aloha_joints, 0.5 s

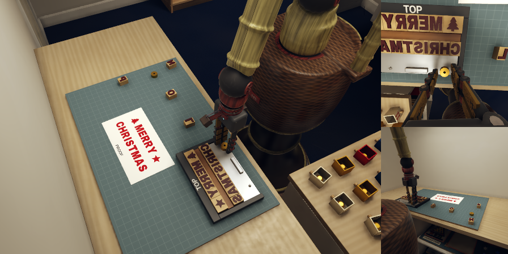R joints -19 9 44 106 0 21 -162, 438 143 54, 0 0 -100, 1 -100 0, 34. Torso joints 249. Base. Camera 821 562 887, -31 -51 -80, -86 52 0
[-0.336, 0.157, 0.767, 1.843, 0.001, 0.371, -2.819, 0.26, 0.249, 0.000, 0.000, 0.000]

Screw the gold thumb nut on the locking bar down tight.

[-0.333, 0.154, 0.769, 1.846, 0.016, 0.365, -2.888, 0.15, 0.249, 0.000, 0.000, 0.000]
